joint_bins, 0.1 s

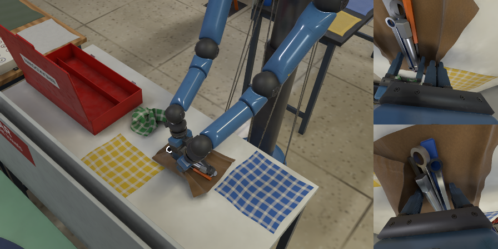R joints -18 26 51 15 -73 -77, 549 -8 18, 0 26 -96, -100 -1 0, 66. L joints -8 40 35 25 -74 -88, 629 46 74, -2 -41 -91, 100 1 -2, 8. Torso joints 828. Base. Camera 1336 678 1305, -52 -45 -72, -68 74 3

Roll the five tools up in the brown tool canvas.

128 127 132 128 125 129 180 128 128 128 128 128 128 15 128 128 128 128
